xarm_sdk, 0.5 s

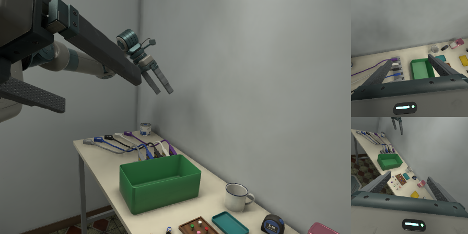R 561 -232 550, 30 83 -48, 90 -8 43, 128. L 500 489 409, 58 21 -79, 59 -77 23, 128. Camera 737 -546 627, -16 94 -30, 98 19 8
right.set_servo_cartesian([561.2, -232.2, 550.2, 138.2, -50.4, 119.3])
right.set_gripper_position(850)
left.set_servo_cartesian([500.4, 488.6, 409.4, 163.5, -34.9, 46.8])
left.set_gripper_position(850)

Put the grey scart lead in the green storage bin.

right.set_servo_cartesian([561.3, -232.1, 550.2, 138.1, -50.4, 119.4])
left.set_servo_cartesian([516.3, 472.4, 356.4, 166.8, -35.4, 48.2])
